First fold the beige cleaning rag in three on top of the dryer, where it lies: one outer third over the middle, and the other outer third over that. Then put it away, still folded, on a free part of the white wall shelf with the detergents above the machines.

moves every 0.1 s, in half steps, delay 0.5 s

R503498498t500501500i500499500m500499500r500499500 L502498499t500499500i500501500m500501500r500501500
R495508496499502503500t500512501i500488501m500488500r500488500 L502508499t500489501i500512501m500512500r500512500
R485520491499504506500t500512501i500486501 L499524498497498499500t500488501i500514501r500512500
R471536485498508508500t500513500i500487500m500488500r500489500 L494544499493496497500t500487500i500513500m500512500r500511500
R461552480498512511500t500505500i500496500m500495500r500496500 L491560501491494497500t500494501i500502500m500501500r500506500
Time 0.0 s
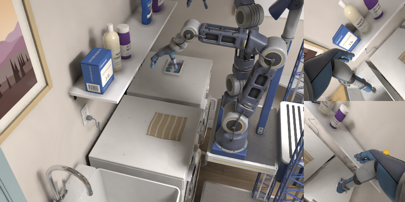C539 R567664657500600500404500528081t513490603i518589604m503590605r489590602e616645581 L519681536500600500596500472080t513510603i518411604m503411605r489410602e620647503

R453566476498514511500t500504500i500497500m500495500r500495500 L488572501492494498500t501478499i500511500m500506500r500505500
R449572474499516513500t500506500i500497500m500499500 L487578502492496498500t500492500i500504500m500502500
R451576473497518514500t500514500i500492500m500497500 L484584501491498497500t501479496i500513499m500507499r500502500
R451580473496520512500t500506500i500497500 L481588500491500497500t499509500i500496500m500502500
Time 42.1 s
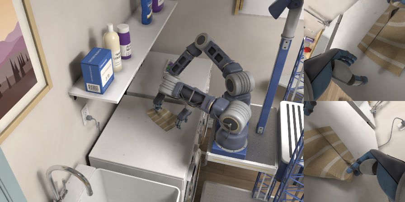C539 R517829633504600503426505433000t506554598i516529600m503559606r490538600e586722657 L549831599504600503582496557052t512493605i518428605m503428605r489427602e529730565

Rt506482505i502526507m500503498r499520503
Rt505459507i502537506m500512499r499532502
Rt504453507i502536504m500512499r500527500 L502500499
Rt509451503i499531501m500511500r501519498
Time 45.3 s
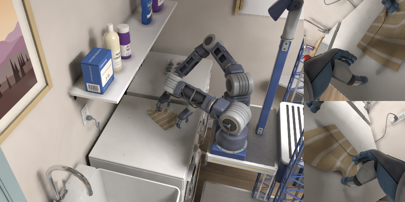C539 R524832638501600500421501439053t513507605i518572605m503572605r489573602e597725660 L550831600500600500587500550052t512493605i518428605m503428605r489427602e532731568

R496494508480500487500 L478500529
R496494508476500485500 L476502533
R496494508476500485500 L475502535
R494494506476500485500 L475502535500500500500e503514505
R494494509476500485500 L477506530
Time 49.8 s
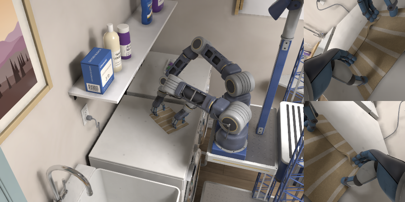C539 R515836633518598500423515438053t513507605i518572605m504572605r489572602e578725653 L545837605500600500590500544053t513493605i517428605m503428605r489427602e533734570

hold
hold
hold
R506488501498500504500 L505488497e493500493
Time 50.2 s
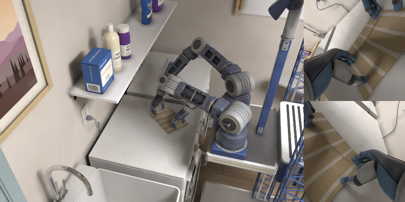C539 R514836636518598500423515438053t513507605i518572605m504572605r489572602e578726654 L545837605500600500590500544053t513493605i517428605m503428605r489427602e533734570

R509478503496500508500m499501501e534500516 L505474497500498500500e491488494
R522478507493502512500m499500500e554506524 L510472501501498504500
R537484512493502514500m500499500e572514529 L519478507500496507500m500501500
R545490514491502515500e579522529 L523488509501494509500
R549498513491502515500 L523496509501494509500
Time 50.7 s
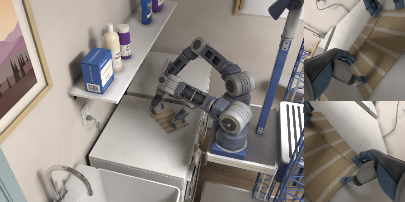C539 R514835636518598500423514438053t513507605i518572605m504572605r489572602e579726654 L545837605500600500590500544053t513493605i517428605m503427605r489427602e532734569

R549502513494500516500 L522500507502494511500
R545504514494500516500 L522502507502492511500
R535510510494502513500 L520508508500496507500
R524516508 L516514506499498506500
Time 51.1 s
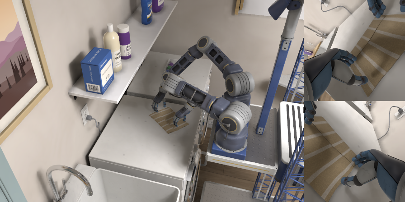C539 R519831638509599495422504438053t513507605i518572605m503572605r489572602e594728660 L548832606497600500589503546053t513493605i517428605m503427605r489427602e535732572

R512512504498500501500 L508510502
hold
R502498499 L502498499
hold
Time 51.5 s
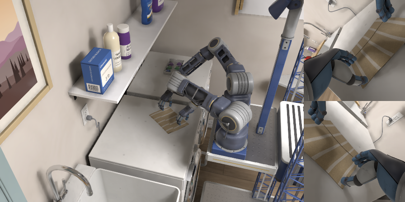C539 R528832641497599490421491439053t513507605i518572605m503572605r489572602e611736663 L552833608489599501586509550053t513493605i517428605m503428605r489427602e540735577

hold
R501502497 L501504497
R499508496 L501508497
R498510497 L501510497
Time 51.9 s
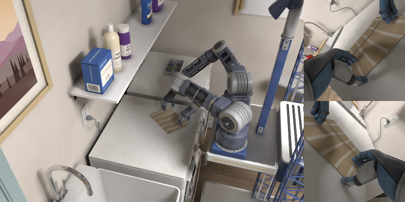C539 R531835642495599488421489439053t513507605i518572605m503572605r489572602e613738663 L553835609487599500585511551053t513493605i517428605m503428605r489427602e541737578

R498508497 L498508497
R498504494 L497504495
R496500493 L493500493
R494500492 L492500491t500499500
R494500492499500503500 L493500493498500501500
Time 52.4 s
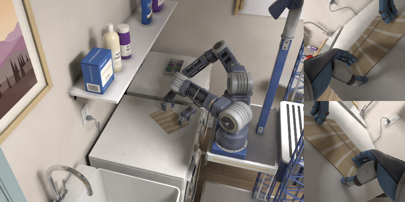C539 R530836642495599488421489439053t513507605i518572605m503572605r489572602e612739663 L553836609488599500585511551053t513493605i517428605m503428605r489427602e542738578

R496498493498500504500 L496498493496500505500
R498494497496500508500t500503500 L497494495496500508500t500497500
R501492497494500509500 L499492496494500509500
R501488497492502510500 L501488497492500510500
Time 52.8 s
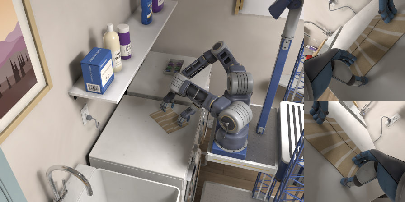C539 R529837641496599489421489439055t513505604i518572605m503572605r489572602e610739663 L552837608488599500585510551054t513495604i517428605m503428605r489427602e541738577

R499486496492502513500 L501486497493500512500t499500500
R501484497492500513500t500499500 L499484498492498513500t500501500
R499484496492500513500 L498484497492498513500
R498484497493502512500 L499484496493500512500
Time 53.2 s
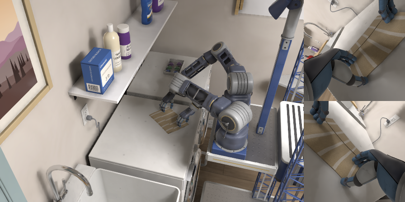C539 R528836641491599486422484440053t513507604i518572605m503572605r489572602e613742663 L551836607484599497585516550052t513493604i517428605m503428605r489427602e542738578

R498486497493502512500 L498486497493500512500
R498486497492500510500 L498488497492498510500
R498492497494500506500 L499492496494498506500
L501496497499500503500
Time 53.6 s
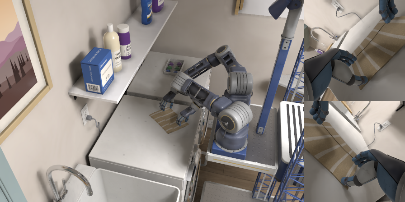C539 R528833640483597480423475441053t513507604i518572605m503572605r489572602e620748663 L550833607476597491583525550052t513493604i517428605m503428605r489427602e546737581

hold
hold
R502502499509500489500 L501504497507500488500
R502508499517498479500 L501510497513502477500
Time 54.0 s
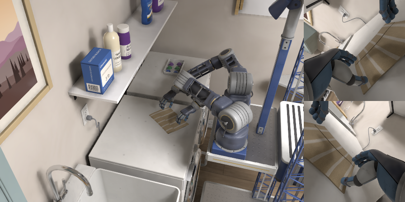C539 R526831639475594475425465444053t513506604i518572605m503572605r489572602e624753662 L549831606469594486580534549053t513493604i517428605m503428605r489427602e548737583

R502510499521496474500 L501512497517502472500
R503512498521498474500 L503512498517502472500
R502514499518500476500 L502514496517502475500
R500516500514500481500 L502516496513502480500
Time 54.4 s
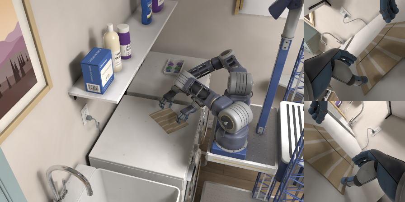C539 R527831639476594476425466444053t513506604i518572605m503572605r489572602e622750662 L550831606469594487581533549053t513493604i517428605m503428605r489427602e547737582

R502516499509498489500 L501516497507500488500
R502514499 L502514499504500495500
L502508499
R502502499
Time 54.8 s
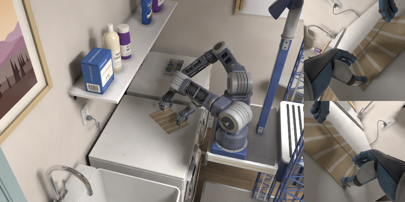C539 R527834640495599490421490439053t513506604i518572605m503572605r489572602e607735663 L550834607489599499586510550053t513493604i517428605m503428605r489427602e538734575

hold
Rm500501501
Rt499505500i500494500m500495500r500495500 Lt500494500i500505500m500505500r500505500
hold
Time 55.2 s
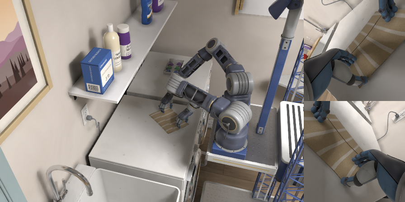C539 R527837640502600496421499438053t513506604i518572605m504572605r489572602e602733662 L550837607497600504586500550053t513493604i517428605m503428605r489427602e536735573

R502504499t500505500i500494500r500495500 L502504499i500505500r500505500
Rt500505500i500495500m500496500r500495500 Lt500495500i500505500m500505501r500505500
Ri500495500m500496501r500495500 Li500505500r500505500
Rt500505500i500495500m500496501r500495500 Lt500496500i500505500m500504501r500506500
R503502498t500505500i500496500m500496501r500495500 Lt500496500i500505500m500504500r500506500
Ri500496500m500496500r500494500 Lt500496500i501505500m500504500r500506500
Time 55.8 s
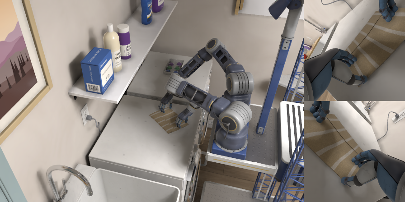C539 R527837640502600496421499438046t513509604i518567605m504568605r489568602e602733662 L550837607497600504586500550045t513490604i517433605m503431604r489432602e536735573

R503504498t500504500i500496500m500496500r500494500 Lt500495500i501505500m500504500r500506500
Rt500504500i500496500m500496500r500494500 L502502496i500506500m500504501r500506500
Rt500505500i500496500m500496501r500494500 Lt500495500i500506500m500504501r500506500
R503502498499500498500t500505500i500496500m499497501r500494500 L502504496t500495500i500506500m500505500r500506500
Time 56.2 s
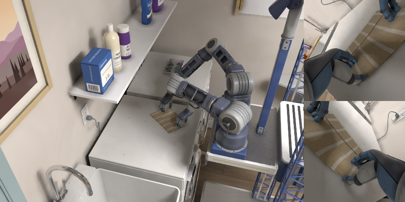C539 R527837641502600496421499438037t513513604i518561605m504564605r489563602e602733662 L550837607497600504587500550038t513487604i517438605m503435605r489438602e536735573

Rt500505500i500496500m499496501r500494499 Lt500500499i500506500m500505500r500506500
R503504498t500505500i500496500m500496500r500493499 Li500506500m500506500r500506500
Rt500505500i500496500m500496501r500494500 Li500506500m500501500r500506500
Rt500505500i500496500m500496501r500495500 Lt500500501i500506500m500499500r500506499
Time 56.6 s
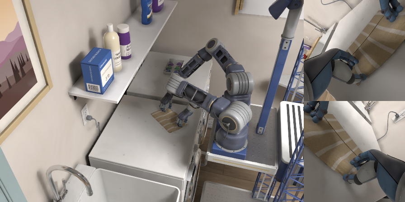C539 R527837641502600496421499438028t513517605i517556605m504559605r489556603e602733662 L550837607497600505587500550031t513485605i518445606m503437605r489447603e536735573

Rt499505500i500496500m500496501r500494500 Lt500499501i500507500r500506499
Rt499505500i500496500m500496501r500494500 Li500508499r501506500
Rt499506500i500495500m500496501r500494500 Lt500488499i499508497m500503500r501497500
Rt500506500i500495500m500496501r500495499 Lt502470492i498516492m500509497
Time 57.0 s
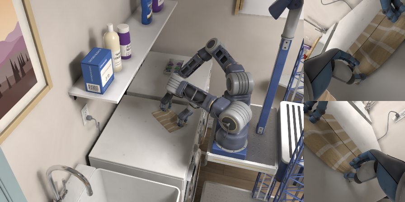C539 R527837640503600496421499438017t513522605i517551605m503553604r489549602e601733662 L550837607497600505587500550027t513486604i518452606m503441605r489454603e536735573

R503502501t500506500i500495500m500496501 Lt504458482i498520488m500514496r500496500
Rt500507499i500494499m500501500 Lt505463480i498519488m500514495r499500500
Rt500503499i500493498 Lt506471483i497519488m500510497r500503500
Rt502520492i499488495m500494497 L502500499t507481490m500507499r500504500
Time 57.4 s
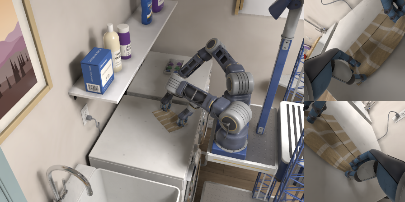C539 R527837640503600495421499438008t513526605i517547605m503548605r489543603e601733662 L550837607497600505586500550026t513487605i518457606m504440605r489460602e536735573

R502498499t504535482i497480490m501488495 L502498499t503512508i501492504m500498504r500504500
Rt507545471i496474485m501486493 Lt503510507m500499503r500503500
Rr502493497 Lt503506505m500501502
Lt504502503m500502501
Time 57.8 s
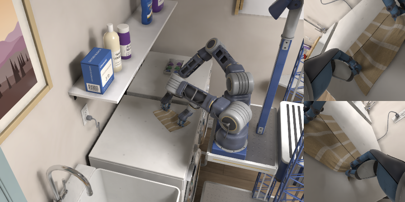C539 R527837640503600495421499438004t513528606i518544606m503546605r489539602e601733662 L550838607497600504587500550000t510458596i516470600m503452601r489457602e536736573

Lm500503501
Lt504501502m500503501
Lt504500502i500494502m500504501
Lt504499501m500505500
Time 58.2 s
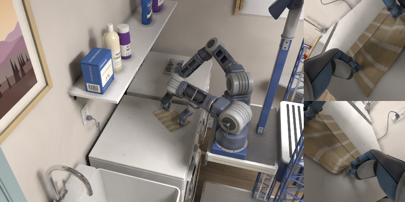C539 R527837640503600495421499438000t513530605i518543606m504540603r489540602e601733662 L550838607497600504586500550000t509462602i517464603m503453604r490461602e536735573

R502502499 Lt503498501m500506500
R502504499 L503506498m501507499
Ri496473484 Lt504492497i500502499m501505497
Lt507474487i499513494m502511494
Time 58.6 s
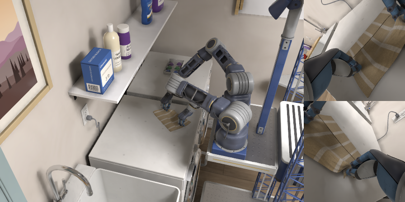C539 R527837640503600495421499438000t513531605i518544606m504539603r489539602e601733662 L550837607497600504586500550000t509461603i517463603m503455605r490462602e536735573

Lt509462474i498521488m502516491
Lt509462473i497522487
hold
hold
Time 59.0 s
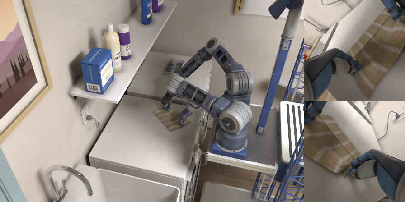C539 R527837640503600496421499438000t513530605i518544606m504539603r489539602e601733662 L550837607497600504586501550000t509459604i517461604m503456606r490462602e536735573

Li497519488
hold
Lt508469476
hold
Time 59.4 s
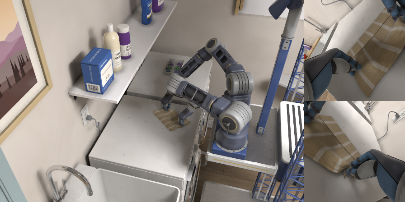C539 R527837640503600496421499438000t513531605i518544606m504539603r489539602e601733662 L550837607497600504586500550000t510455603i517463603m503456606r490462602e536735573

hold
Ri496473484 Lt508471478
hold
hold
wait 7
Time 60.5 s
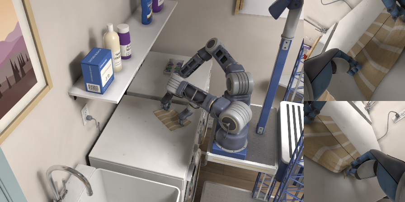C539 R527837640503600496421499438000t513531605i518544606m504539603r489538602e601733662 L550838607497600504586500550000t511449600i518462604m503460604r490462602e536735573

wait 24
Lt508471478
hold
hold
hold
hold
hold
hold
hold
hold
hold
hold
hold
hold
hold
hold
hold
hold
L502500496
R501498497498500494500 L504490495
R501492497499500488500 L503478498t508472479
R498486497499500484500 L504470502501500502500t506485489i498510494m501504496r499494501
R497480495498498479500r501496498 L507470507502500503500t503510502i500492501m500489501r499487501
R497482495496496476500 L513476516503500508500t501532505i502476502m499479501r499478502
R495484496494496473500 L518484519504500514500i501479501m500483501r500481500
R494484494495496470500 L520490523504498517500t501531506i502480501m500488500r501488499
R493482493493494468500 L520494527504498517500t500517501i499490500m501493500r501494499
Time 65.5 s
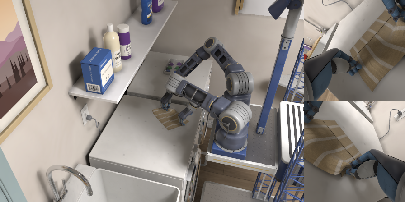C539 R527836640510599495422505438000t513531605i518543606m504540603r490536601e596729661 L551834607497600504586500550000t511449600i518462604m503459605r489460602e536732573

R494484492495494470500 L519498528505498518500t500508500
R494484492493492471500t506542472 L515502531507498517500
R494484492494492473500 L512506533507498517500t501501500e534524526
R496486491495492474500 L509506532507498517500
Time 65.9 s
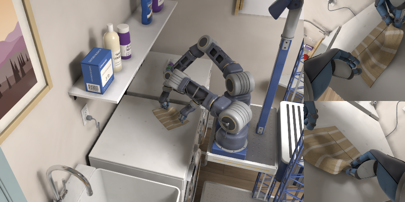C539 R526832639531595492426518435000t513531605i518543606m504540603r490534600e585725657 L553830611488599507586507551023t512477605i519441605m502441605r489438603e541731577

R497486492495492477500 L509506528505498516500
R498488494496494479500 L507506524506498513500
R499494496 L504504514503498508500
R499496496499498496500 L504500502
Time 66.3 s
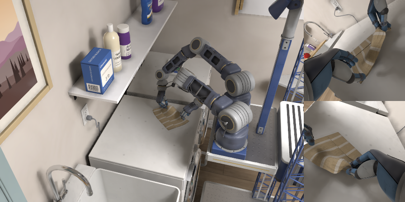C539 R526829638551585490435531430000t513532605i518543606m504541604r490534600e574726651 L556831619475596511584516552036t512485605i518436605m503437605r489436602e550735584

hold
hold
hold
hold
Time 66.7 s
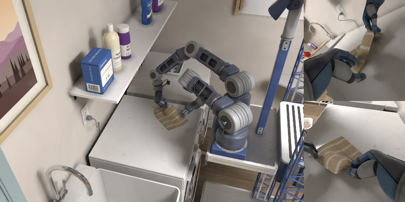C539 R525826637564577490443537427000t513532604i518543606m504542604r491533599e567728647 L557832624466593513581522554036t513485605i518436605m503437605r489436602e556739588

L496492501492496510500t500510500i499490501m500490500r500490500
L492486503484492520500t500512500i499488501m500488500r500488500e543510522
L491484504480490525500i500491500e558506526
L486484504482492524500e557508525
L482490505485494517500e544504516
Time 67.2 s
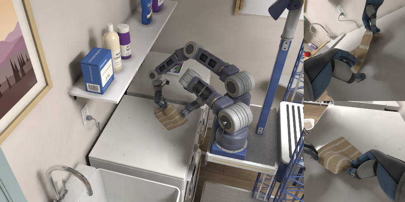C539 R525826637564576490444538426000t513532604i518543606m504542604r491533599e567728647 L557832624466593513581522554036t513485605i518436605m503437605r489436602e556739588

R502498499 L477496505489496509500i500499500e531502511
L473502503492498506500e522504507
L474506500493498504500e511510502
L479512497
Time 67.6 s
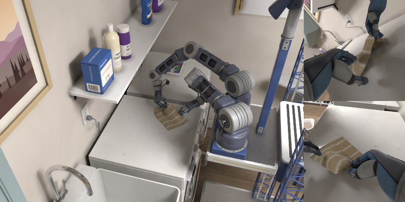C539 R525826637564576490444538426000t513532604i518543606m504542604r491533599e567728647 L554829625451587498572542555058t513496605i518425606m503425605r489424602e567740593

L483516492
L483514489
L485510488
L487506487
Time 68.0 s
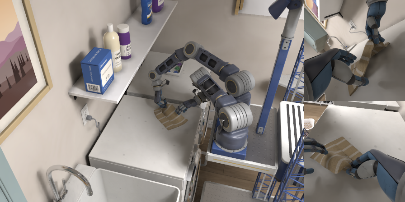C539 R525826637564576490444538426000t513532604i518543606m504542604r491533599e567728647 L548829626446584491568550554060t513497605i518424606m503425605r489424602e572742594

L487502487
L486498490
L488498489
L491494489
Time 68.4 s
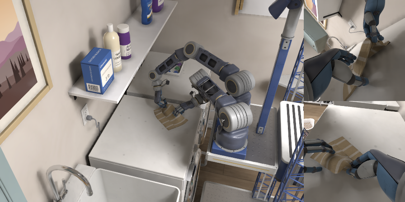C539 R525826637564576490444538426000t513532604i518543606m504542604r491533599e567728647 L544833624446584491568550553060t513497605i518424606m503425605r489424602e570744594

L494488492t500500499
L497484495
L498484494
L498484494
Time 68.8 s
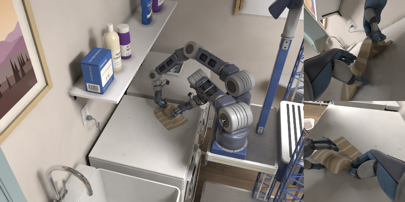C539 R525826637564576490444538426000t513532604i518543606m504542604r491533599e567728647 L541833621446584491568550554060t513497605i518424606m503425605r489424602e568743593

L498484494
L500484493
L501484494
hold
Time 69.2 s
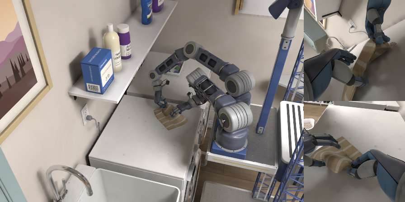C539 R525826637564576490444538426000t513532604i518543606m504542604r491533599e567728647 L540830620446584491568550553060t513497604i518424606m503425605r489424602e566740592

L501496497
hold
hold
R504504502500504507500 L503498501t500498501i500499500r500503500
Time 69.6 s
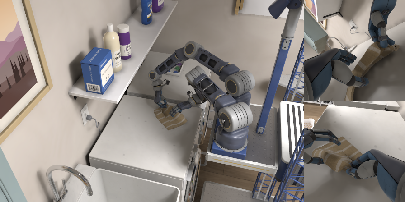C539 R525826637564576490444538426000t513532604i518543606m504542604r491533599e567728647 L539827620446584491568550553060t513497604i518424606m503425605r489424602e565737592

R506510506500506514500 L506500501t500491501i500503500m500502500r500505500
R507512507502506518500 L506500501t500496501i500504500m500503500r500503500
R506512508502506518500 L504500499t500497500m500505500r500503500
R507510510502508518500 L506498501i500504500
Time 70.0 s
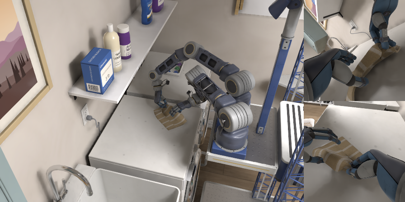C539 R525826637564576490444538426000t513532604i518543606m504542604r491533599e567728647 L539827619446584491568550554060t513497604i518424606m503425605r489424602e565736592

R507512507501508516500 L506498501t500493500r500504500
R507512507501506516500 L506500501t500498500i500503500m500503500
R506512508500504519500 Lt500491499i500505499m500504499r500506500
R506512508502504518500 L503498501t501478495i499513498m501509498r500506500
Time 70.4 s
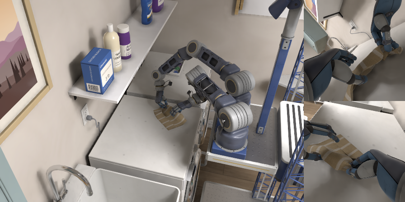C539 R526829639554583488437531429000t513532605i518543606m504542604r491533599e573728651 L540827620446584491568550553052t513492605i518427606m503428605r489428602e565737592

R506512508502504518500 L506498501t500499500i500502500m500502500
R506512508502504518500 Lt500493499i500506500m500504500r500506500
R507510507501506516500 L504500499t499509502i500498501m500500501r500499500
R504506502 Lr500498500
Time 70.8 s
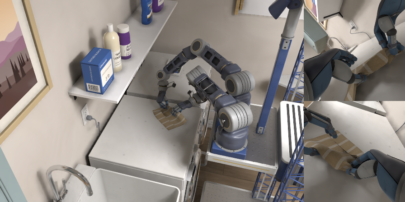C539 R527833641540590486429521433000t513532605i518543606m504541604r491533599e580729655 L541828621446584491568550553039t513485604i518433605m503433605r490434602e566737593

R502500499501500504500
R501498497501500502500 Lt500503500
R502498499
hold
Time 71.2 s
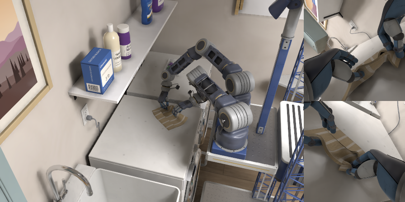C539 R527836643529595486424514436000t513532605i518543606m504541603r491533599e587731658 L542828621446584491568550553030t513480604i517438605m503437605r490438603e567738593

hold
hold
hold
L503498501t501496500i500502500m500501500r500507500
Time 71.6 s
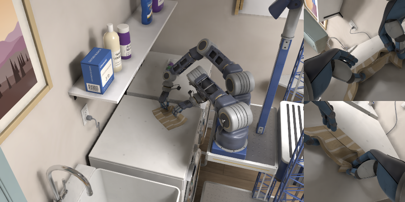C539 R527836643528595486424513436000t513532605i518543606m504541603r491533599e588731658 L542828621446584491568550553035t512485605i517437605m503436605r489436603e567738593

L506500501t501491498i500505499m500502499
L506502501t500495500i500505500m500505500r500504500
L506502501t500496500i500503500m500502500r500503500
L506502501i500503500m500503500
L506502501t500497500i500505500m500505500r500506500
L506502501t500497500r500506500
L506502501t500497500i500505500m500504500r500506500
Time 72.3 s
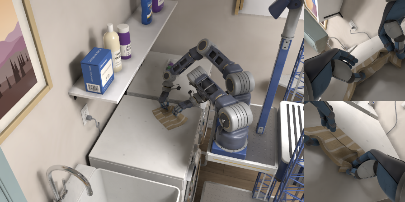C539 R527836643528595486424513436000t513532605i518543606m504541603r491533599e588731658 L542828622446584491568550553028t513479604i517440605m504438605r490442603e567739593

L506500501t500497500i500505500m500505500r500506499
L506500501t500496500i500505500m500505500r500506499
L504502499i500505500m500505500r500506500
L504502499t500496500i500505500m500505500r500505500
